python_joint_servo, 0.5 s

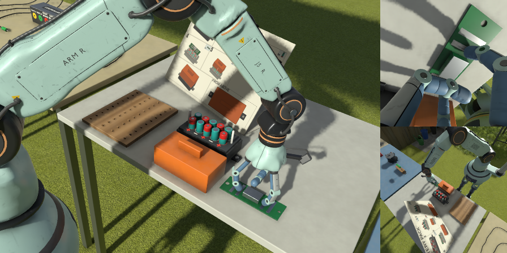R joints 36 43 91 3 44 141, 403 -330 17, -9 0 -100, -100 0 9, 58, tips 0 28 102, 36 21 147, -35 20 147. Torso joints 271. Base. Camera -210 -535 662, 66 45 -60, 60 -80 6
arm.servo_j([0.633, 0.751, 1.583, 0.052, 0.766, 2.467])
arm.gripper.move(0.058)
arm.move_thumb(0.000, 0.028, 0.102)
arm.move_index(0.036, 0.021, 0.147)
arm.move_middle(-0.035, 0.020, 0.147)
torso.move(0.271)
base.move(0.000, 0.000, 0.000)

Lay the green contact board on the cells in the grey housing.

arm.gripper.move(0.040)
arm.move_thumb(0.000, 0.028, 0.103)
arm.move_index(0.023, 0.013, 0.147)
arm.move_middle(-0.022, 0.013, 0.147)
